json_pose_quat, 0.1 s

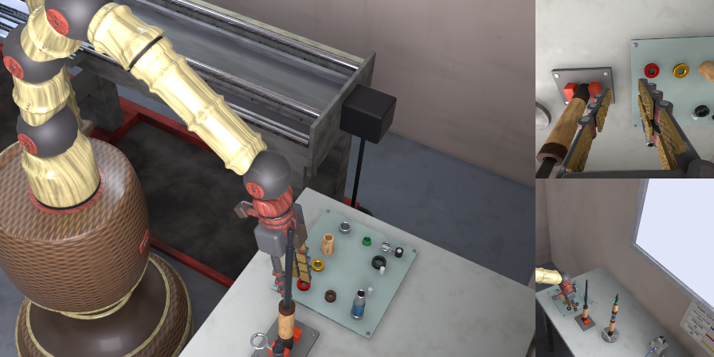R 620 -225 89, 20 -8 -98, 34 94 -1, 41. Camera 707 -913 1166, -13 65 -75, 98 20 0
{"arm": {"position": [0.620, -0.225, 0.089], "rotation": [0.106, 0.173, 0.979, -0.023], "gripper": 0.041}}

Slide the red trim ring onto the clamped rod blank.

{"arm": {"position": [0.633, -0.196, 0.062], "rotation": [0.090, 0.173, 0.981, -0.020]}}
